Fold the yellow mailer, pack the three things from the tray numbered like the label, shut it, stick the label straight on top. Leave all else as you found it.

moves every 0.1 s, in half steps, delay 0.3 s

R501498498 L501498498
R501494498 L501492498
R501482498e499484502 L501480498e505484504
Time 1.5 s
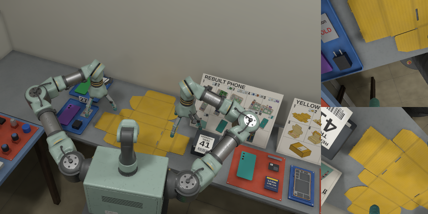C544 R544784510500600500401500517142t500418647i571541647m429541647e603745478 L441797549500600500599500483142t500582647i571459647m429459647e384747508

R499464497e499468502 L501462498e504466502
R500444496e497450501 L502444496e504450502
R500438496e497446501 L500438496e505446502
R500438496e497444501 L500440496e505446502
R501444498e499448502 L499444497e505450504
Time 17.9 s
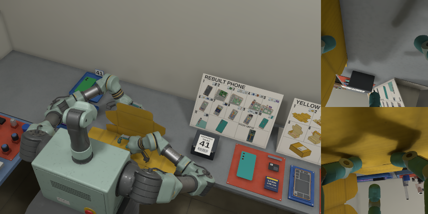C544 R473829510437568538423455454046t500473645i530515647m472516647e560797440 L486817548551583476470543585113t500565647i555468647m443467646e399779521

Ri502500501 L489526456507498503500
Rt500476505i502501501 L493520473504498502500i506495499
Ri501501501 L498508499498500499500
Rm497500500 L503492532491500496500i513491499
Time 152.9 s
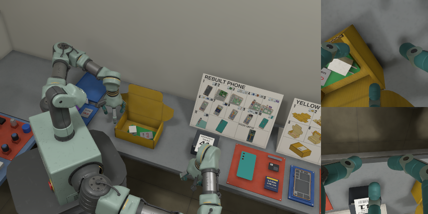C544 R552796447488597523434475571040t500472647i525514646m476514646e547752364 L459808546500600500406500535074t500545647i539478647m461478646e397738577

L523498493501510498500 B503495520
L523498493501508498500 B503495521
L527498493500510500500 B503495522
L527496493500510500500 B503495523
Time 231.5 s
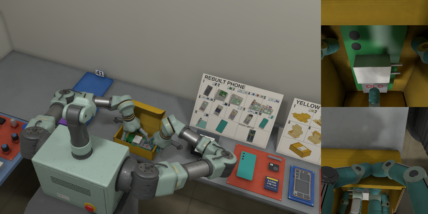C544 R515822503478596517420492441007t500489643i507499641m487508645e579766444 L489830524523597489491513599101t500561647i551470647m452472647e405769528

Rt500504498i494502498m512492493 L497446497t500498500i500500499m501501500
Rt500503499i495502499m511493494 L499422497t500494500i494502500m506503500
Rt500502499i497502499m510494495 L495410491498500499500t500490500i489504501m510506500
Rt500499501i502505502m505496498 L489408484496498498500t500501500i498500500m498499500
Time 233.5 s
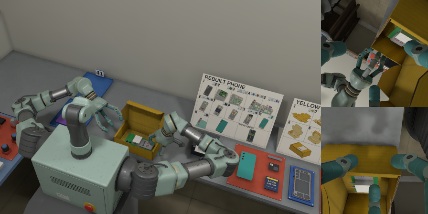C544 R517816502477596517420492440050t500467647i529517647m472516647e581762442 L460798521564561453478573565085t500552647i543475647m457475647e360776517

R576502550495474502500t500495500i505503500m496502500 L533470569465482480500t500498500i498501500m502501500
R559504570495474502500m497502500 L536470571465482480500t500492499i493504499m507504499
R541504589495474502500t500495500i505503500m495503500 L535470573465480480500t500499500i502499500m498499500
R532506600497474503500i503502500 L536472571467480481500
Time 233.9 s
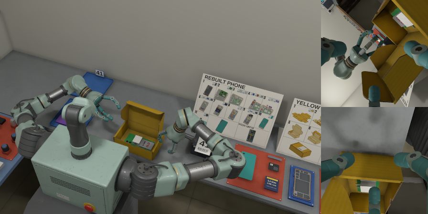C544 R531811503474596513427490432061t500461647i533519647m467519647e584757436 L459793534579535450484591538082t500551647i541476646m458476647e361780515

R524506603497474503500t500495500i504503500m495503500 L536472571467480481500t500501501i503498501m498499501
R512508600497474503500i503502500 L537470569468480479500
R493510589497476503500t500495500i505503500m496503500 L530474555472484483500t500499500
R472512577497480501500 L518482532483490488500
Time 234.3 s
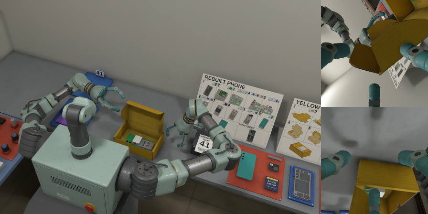C544 R540812517471595506438486423072t500456647i538522647m462522647e580755447 L465788546588515454492598517077t500547646i540477646m460477646e370783518

R448516562497482501500t500495500i505502500m496503500
R428516553497484501500 L500494500498498499500
R415518548497484501500t500495500i504502500m495502500
R410520545499484502500i503502500
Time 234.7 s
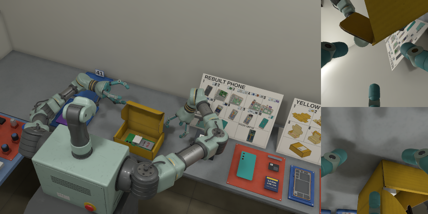C544 R540815533468595498451482415082t500451647i542525647m458525647e569753463 L471783557592499461501600500078t500546647i541476647m460476647e379785519

R411522543499486502500t500496500i504502500m496502500
R413522538499488502500
R418518531499490502500
R421516524500494500500
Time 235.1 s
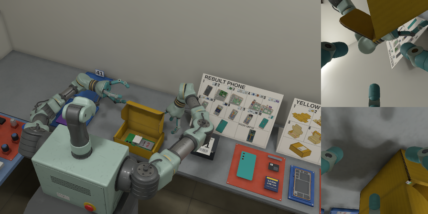C544 R527818542468594494459480411092t500445647i547527647m453527647e556754475 L471783557593498462501600499077t500546647i541476647m460476647e379785519

R426516519
R425516515
R440512511
R463506505
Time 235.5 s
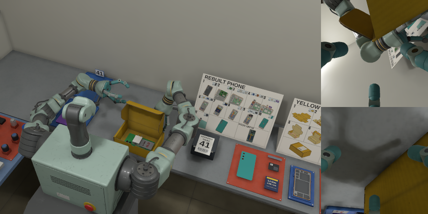C544 R513822548467594491465479409097t500443647i549528647m451528647e543756484 L471783558593498462501600499077t500546647i541476647m460476647e379785519

hold
hold
hold
hold
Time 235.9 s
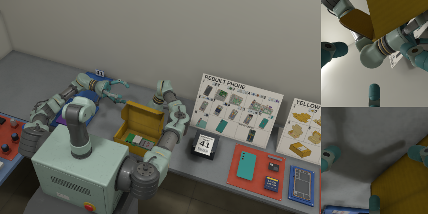C544 R503824551468594491466479408097t500443647i549528647m451528647e534758487 L471783558593498462501600499077t500546647i541476647m460476647e379785519

hold
R501496494 L502496496
R501496492 L502496495
hold
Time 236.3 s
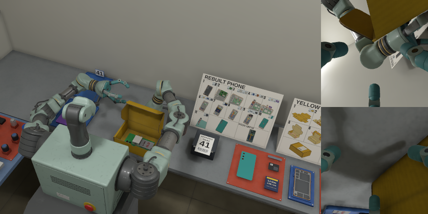C544 R502825551468594491465479408097t500443647i549528647m451528647e534758487 L471783557593498462501600499077t500546647i541476647m460476647e379785519

hold
hold
hold
R499498488497500501500 L521496487
R497498483495500502500 L540496479
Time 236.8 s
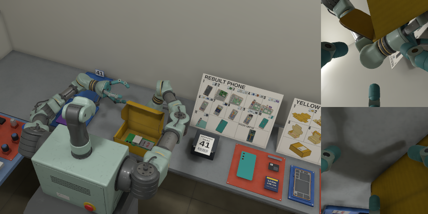C544 R502824551468594491465479408097t500443647i549528647m451528647e535758487 L471783557593498462501600499077t500546647i541476647m460476647e379785519

R495500478492500503500 L557496471498502499500
R495500478492498503500 L560498470497502501500i499501500
L560498470
L555498470t500497500i497502500m503502500
R499496493499500502500 L536498468504504502500t500496499i495503499m505503499
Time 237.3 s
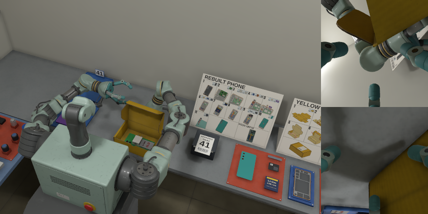C544 R502825549467594489466477409097t500443647i549528647m451528647e535758487 L476783555592498462502600499077t500546647i541476647m460476647e381786519

L514498464513510501500t500497500i497501500m503502500
L496500461524514500500t500496500i495503499m505503499
Ri500501500 L487500459538518499500t500491499i489506498m511507498
L487502455549522498500t500499500i498501500m502501500
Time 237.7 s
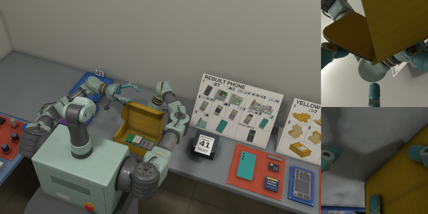C544 R501825548466593486467474409097t500443647i549528647m451528647e535758487 L485783550592498461501600499072t500544646i538478647m462478647e386788519

L486502452560526498500t500495499i494504499m506504499
L486506452567524497500t500501501i503500501m497498501
L485510450571522499500t500498501i501501501m499500501
L485512450573518498500t500497500i497504500m504502500
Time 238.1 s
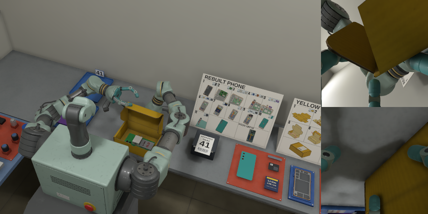C544 R501825548465593486467474409097t500443647i549528647m451528647e535758487 L484784544588506453502599517056t500538646i530481646m470483646e384786520

L483516449573516498500t500492498i491507497m511506497
L484520451574510496500t500487496i485511494m517510494
L484526453573506493500t500486496i486511494m515509494
L484530453573504489500i490509496m509505497
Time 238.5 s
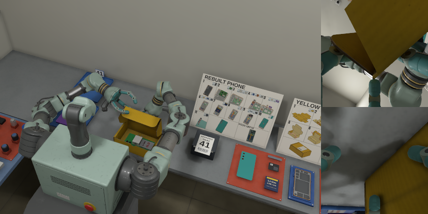C544 R501825548465593486467474409097t500443647i549528647m451528647e535758487 L481786536581525448508585553054t500536647i529481646m470483646e380782521

L482534452570502485500t500492499i495507499m503502500
L482544452570502481500t500496500i500505501m502500502
L482556452567500477500t500498500i503502502m503499501
L483570451566500475500t500499500i506500502m504499500e444558433
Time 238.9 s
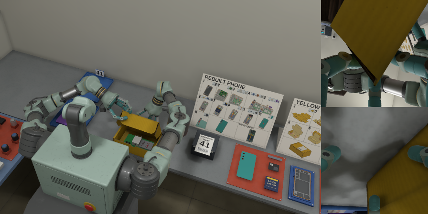C544 R501825548465593486467474409097t500443647i549528647m451528647e535758487 L479790529581542459514554583029t500527644i516486642m483491642e371781519

L484568451560500474500t500499500i509498503m496498501
L487560461540502483500t500496500i514502504m492496502
L494534475519502491500t500498499i507505503m498499502
Lt500495499i495505499m508507498
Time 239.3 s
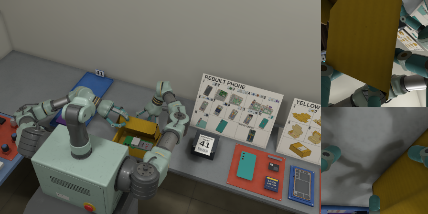C544 R501825547465593486467474409097t500443647i549528647m451528647e535758487 L476795524587544478518513598034t500534647i511483642m482489644e361785512

Lt500490497i491507497m515510495
Lt500483495i487509493m519512491
Lt500482495i491507495m515510492
Lt500484496i497504499m506506497
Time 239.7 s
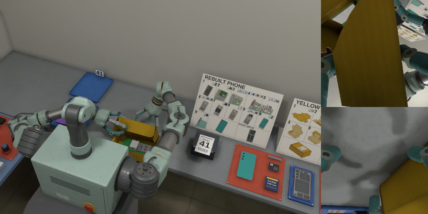C544 R501825547465593486467474409097t500443647i549528647m451528647e535758487 L474802520591540486519491598046t500540648i521487646m476485647e356791505

Lt500486497i502503502m498502501
R507496494 Lt500488497i504502502m494501502
R534486489 L501506492t500489497i504503501m493501502
R566476484t500501500i499500500 L505506489t500490498m494501502
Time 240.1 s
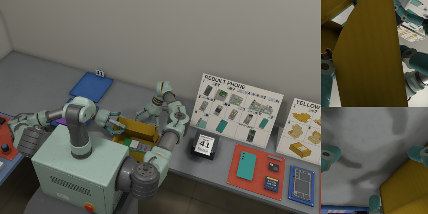C544 R501825548465593486467474409097t500443647i549528647m451528647e535758487 L474802520591539486519491598030t500539647i512490642m489491642e356791504

R591468477 Li502503500m496502501
R601466471500504500500 Lt500487497i499503499m501505499
R599462459497516501500 L504506491t500486497i497503499m503507498
R596458447493530501500i500499500 Lt500485497m504507498
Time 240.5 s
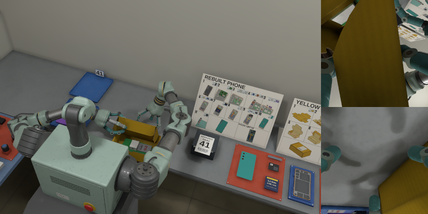C544 R505823547466593486467474409097t500443647i549529647m451528647e538757486 L474802519591539486519491598037t500540647i517490644m483489644e356791504

R589454433488548503500t500504500i495496500m505497500 Li498503499m504507497
R582454420485558504500t500499500i500499500m500500499 Li500503500m503506498
R568458412482564505500t500503500i496498500m505497500 Lt500487497i501503500m501505498
R553464410482566505500t500498500i501501500m499500500 Lt500488497i502502501m500504499
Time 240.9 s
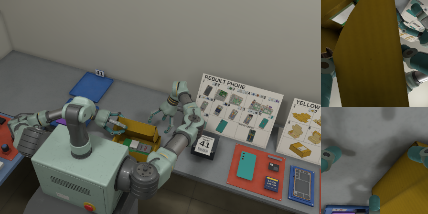C544 R522818542464593488460473412097t500444647i548528647m451528647e552754479 L474802519591540487518491598035t500540647i516491644m483490644e356791505

R531472415482566507500t500501500e572520407 Lm499503499
R514478425482566505500e556528413 Li501501500
R495486428482566505500e546534417 Li500502500
R485490430482566505500i499500500m501500500e540528421 Li499502499m500504499
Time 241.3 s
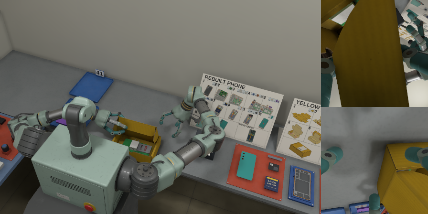C544 R534811528459591493434465434090t500446647i546526647m454526647e570753462 L475802519591540487518491598036t500539647i517491645m484491644e356791504

R479496429482568505500i499500500m501500500 Lt500487497i497503499m501505499
R475498429482566507500 Lt500486497i497504498m502506498
R468504433482564505500
R461510436484560506500 Li499503499
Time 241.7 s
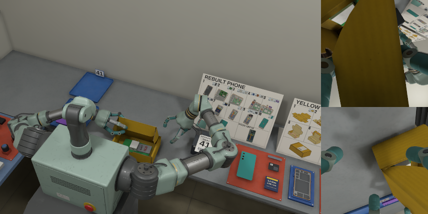C544 R535808516455589501415458468092t500446647i547527647m453527647e579758447 L475802519591540486518491598037t500539647i518490645m483491644e356791504

R452520441487554505500t500504500i495497500m506497500 Li500502500
R446528450487548505500t500499500i500499500m501500500
R448536468490534502500t500501500
R457540488495518502500t500499500
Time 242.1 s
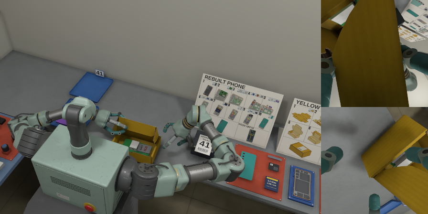C544 R530809505454589510411454505092t500446647i546527647m453527647e584762435 L475802519591540487518491598035t500539647i516491644m483491644e356791504

R473536501
R487530501m499500500 Lt500490498i500502500m501504499
R496524500 L502502495t500497500i500501500m500501500
R499522497 L502498496t500501500i501500500m499500500
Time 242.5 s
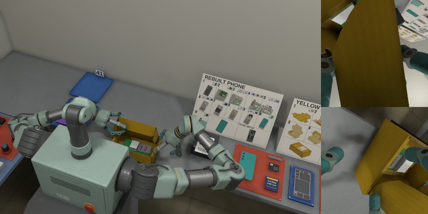C544 R522814499456588515416453527089t500447647i546526647m455526647e584768430 L475802519591540487518491598035t500539647i517491644m483491644e356791505

R499520497 L503494499t500502500i502499500m498499500
L504492502t500499500i501499500m499500500
Ri500497501 L503490503t500499500i502499500m499500500
Ri500496501m499497501 L503490503t500502499i507496500m493497500
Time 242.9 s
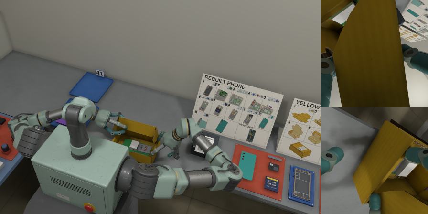C544 R520818500455588515416452527091t500447647i546528646m455527646e583770430 L475802519591540486519492598037t500542647i517491645m483490644e356791505

Rm499496501 L501490503t500505499i515491501m483491501
Ri499495501 L501492503t500502499i513492502m482491502
Ri499494501m498495501 Lt500504499i513492501m480489501
L498496504t500506499i510494501m483491500
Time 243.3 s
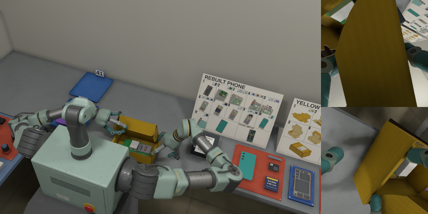C544 R521818500454587515417451527092t500447647i546529646m455529646e583770430 L475801519590540485519493598043t500545647i519490645m481489644e357790506

Ri499493502m498494501 Lt500506499m487493499
L498496504t500504500i506496500m491494499
Ri499493502m498494501 Lt500499501i504497500m495497500
Ri499492501m498494501 L499496502t500499501i505497500m497497500
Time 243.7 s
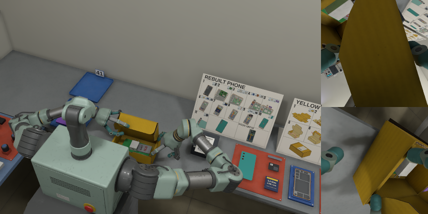C544 R520818500454587516417451527092t500447647i546529646m455529646e583771430 L475800519590540485519494598076t500551646i534480646m459477646e357790506

L499496502t500496500m500499500
Rm498493501 Lt500501500i505497500m499499500
Ri499492501 L498496504t500501500m501500501
Ri499492501 Lt500504500i505497500m500500501
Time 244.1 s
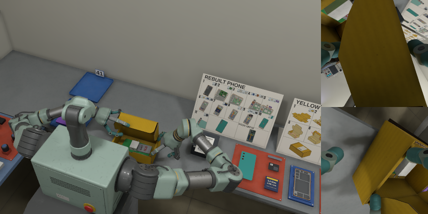C544 R520818500453587515417451527091t500447647i546528647m455528646e583770430 L475800520590540485519494598094t500555646i542476647m447470645e357790506

Rm497494501 L497496503
Ri499492501 Lt500505500i505497500m499500501
Rm497493501 L494496504m500500501
Ri499491501 L489494506
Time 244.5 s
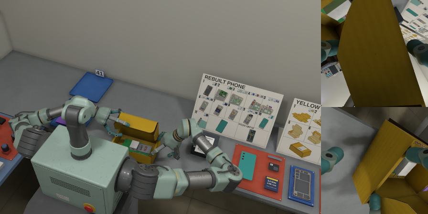C544 R520818500453587516417451527091t500447647i546528647m455527647e583770430 L475799520590540485519494598099t500555646i547473647m446469646e357790506

L465492515m502501500
L440488521m503501500
Rm496493500 L418488527m503501500
Ri498491501 L415488528t500499500i499501500m504502500
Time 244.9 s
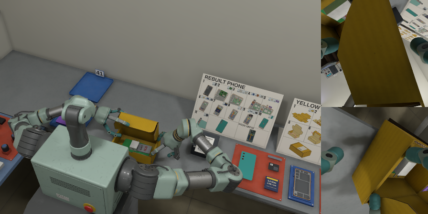C544 R520818500453587516417451527090t500447647i546527647m455527647e583771430 L474799521590540485519494598106t500560646i552470647m445468647e356789506

L430490530492498503500t500497500i496503500m504502500
L450494528482494505500t500492500i489506500m510506500
L473498527469488510500t500484499i480511498m519511499
L488500523460484515500t500501500i498501500m502501500
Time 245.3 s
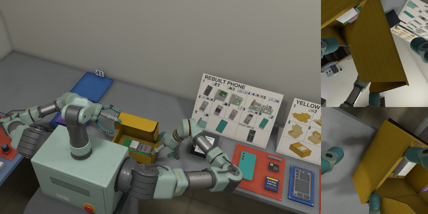C544 R520818500453587516417451527090t500447647i546527647m454526647e583771430 L463797525590540485519494598104t500560646i552470647m447469647e347785503

Rm496494500 L499502522453482516500t500502500m497498500
Ri499491500 L504504521451482517500t500501500i506497500m496498500
L505506522451480517500t500497500i501499500
L505506522451480517500t500496500i497501500m503502500
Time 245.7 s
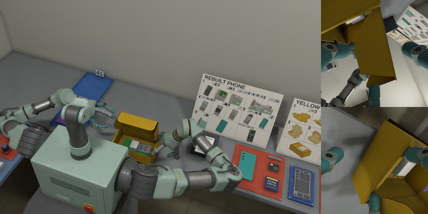C544 R520818500453587515417451527090t500447647i546527647m454526647e583770430 L456797529589542484515505599076t500549646i538478646m461477646e344781503

L507504523451480517500i496502500m504502500
L507504523451482517500t500492500i489507499m511506499
Ri499491501 L507504523451482517500t500499500i499501500m501501500
Rm496495501 L507506523452482518500t500491499i491505499m509506499
